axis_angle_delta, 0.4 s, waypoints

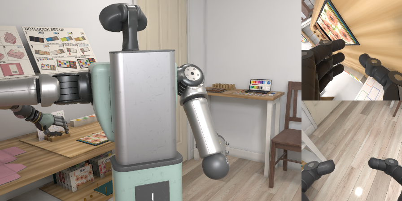R 386 -500 729, 78 -35 -53, -41 -91 0, 48, tips 0 -34 129, 23 103 129, 0 32 131, -23 100 131. L 462 273 895, 42 -67 -61, 24 73 -64, 22, tips 0 21 145, 23 -19 146, 0 -19 146, -23 -19 146. Base. Camera -1006 245 1300, 94 -28 -19, -29 -96 -3

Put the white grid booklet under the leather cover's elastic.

right position: 0.0 0.0 0.0; gripper: 4.9; thumb: 0.0 0.0 0.0; index: 0.0 0.0 0.0; middle: 0.0 0.1 -0.1; ring: 0.0 0.3 -0.3
left position: 2.7 9.1 2.3; rotation: -0.13 -0.97 -0.21 28.5; gripper: 2.2; thumb: 0.0 0.1 0.0; index: 0.0 0.0 0.0; middle: 0.0 0.0 0.0; ring: 0.0 0.0 0.0
base: 0.0 0.0 0.0
